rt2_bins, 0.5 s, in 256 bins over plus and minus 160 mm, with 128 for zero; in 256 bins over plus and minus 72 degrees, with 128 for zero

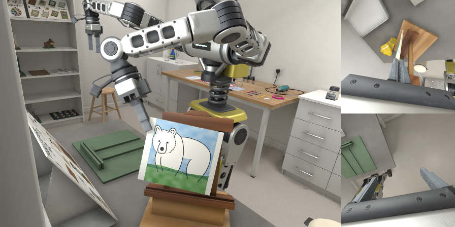R 422 -476 389, 0 0 -100, 0 -100 0, 110. L 514 294 279, -21 49 -85, -58 -76 -29, 3. Base. Camera 774 778 525, -53 -77 -35, -84 54 5

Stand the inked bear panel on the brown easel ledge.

0 128 128 128 128 128 128 0 106 131 104 133 138 123 255 128 128 128
